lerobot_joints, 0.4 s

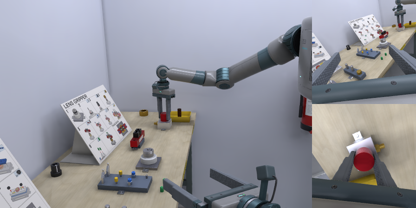R joints 48 41 -29 68 50 -102 134, 675 -503 62, 0 0 -100, 78 -62 0, 46. L joints 4 39 22 89 -63 77 -78, 578 428 200, 56 -83 -7, -83 -55 -11, 128. Torso joints 778. Base. Camera 615 1040 551, 7 -96 -26, -100 -6 -5
{"right_j1.pos": 47.9, "right_j2.pos": 41.1, "right_j3.pos": -29.0, "right_j4.pos": 67.9, "right_j5.pos": 49.6, "right_j6.pos": -102.1, "right_j7.pos": 133.7, "right_grip.pos": 36, "left_j1.pos": 4.3, "left_j2.pos": 38.7, "left_j3.pos": 22.1, "left_j4.pos": 88.5, "left_j5.pos": -63.2, "left_j6.pos": 76.8, "left_j7.pos": -78.4, "left_grip.pos": 100, "t1.pos": 778.2, "forward.pos": 0.0, "left.pos": 0.0, "turn_left.pos": 0.0}

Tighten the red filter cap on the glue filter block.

{"right_j1.pos": 47.9, "right_j2.pos": 40.8, "right_j3.pos": -28.5, "right_j4.pos": 67.7, "right_j5.pos": 49.2, "right_j6.pos": -102.4, "right_j7.pos": 136.3, "right_grip.pos": 28, "left_j1.pos": 4.3, "left_j2.pos": 38.7, "left_j3.pos": 22.1, "left_j4.pos": 88.5, "left_j5.pos": -63.2, "left_j6.pos": 76.8, "left_j7.pos": -78.5, "left_grip.pos": 100, "t1.pos": 778.3, "forward.pos": 0.1, "left.pos": 0.0, "turn_left.pos": 0.0}
